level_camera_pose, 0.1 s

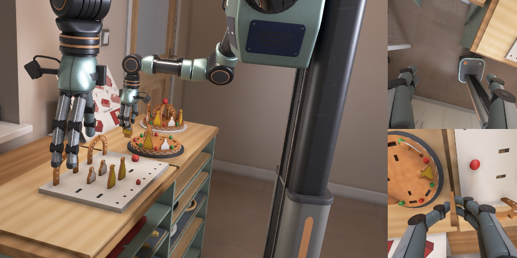R -205 439 1419, -2 100 0, -37 0 -93, 3, tips 0 -10 145, 12 10 146, -12 11 146. L -172 230 622, 0 100 0, 1 0 100, 126, tips 0 75 145, 12 -74 147, -12 -74 147. Base. Camera 573, 3 29 96, 100 -10 0
R449610605498600500463500407003t500500500i500500500m500500500 L457558405500600500501500600126t500500500i500500500m500500500 B500500500

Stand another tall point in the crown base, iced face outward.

R449610609498600501447500415000t500511495i500492497m500492497
